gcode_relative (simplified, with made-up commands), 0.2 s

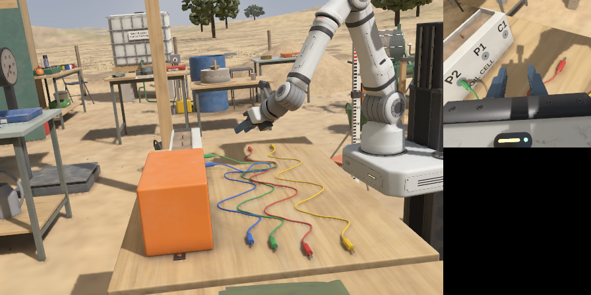R 558 -41 111, 50 -68 -53, -85 -51 -14, 33. Camera 898 1251 431, -19 -94 -27, -97 22 -8

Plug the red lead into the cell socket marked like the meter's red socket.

G91 G1 X-13.9 Y-8.5 Z-11.4 A-0.2 B2.0 C-8.3 S33.3
